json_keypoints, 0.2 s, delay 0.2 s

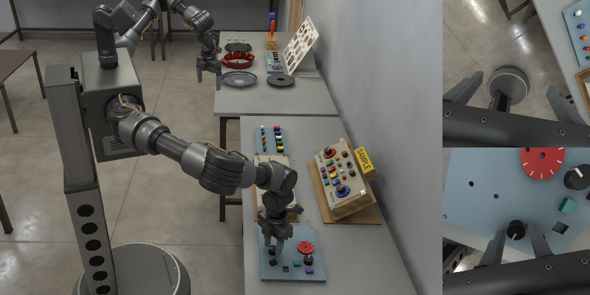R 465 -521 38, 0 0 -100, 36 -93 0, 41. L 481 283 269, 0 0 -100, 47 -88 0, 110. Camera 1 -1415 1069, 25 80 -54, 95 -30 0
{"right": {"points": [464.9, -520.9, 158.3, 453.9, -492.3, 38.3, 475.9, -549.5, 38.3]}, "left": {"points": [481.0, 282.7, 388.6, 511.7, 225.5, 268.6, 450.6, 340.3, 268.6]}}

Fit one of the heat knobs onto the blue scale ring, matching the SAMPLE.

{"right": {"points": [465.2, -521.0, 151.1, 454.3, -492.3, 31.1, 476.2, -549.6, 31.1]}, "left": {"points": [481.2, 282.8, 388.5, 511.9, 225.6, 268.5, 450.8, 340.3, 268.6]}}
